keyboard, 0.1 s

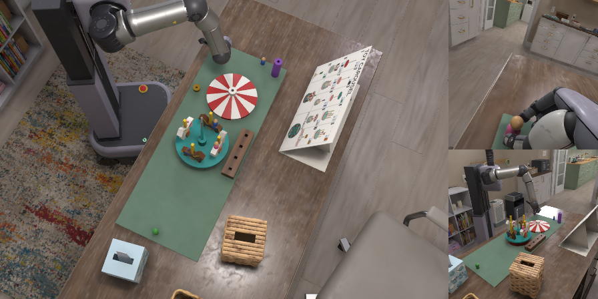R 30 1634 1078, -38 86 32, 65 0 76, 6, tips 13 24 105, 13 50 106, 5 37 57, -8 34 51. Base. Camera 1671, 3 93 35, 100 -4 0

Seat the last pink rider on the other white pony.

> a2 r8 s6 e6 x6 middle 0 0 -1
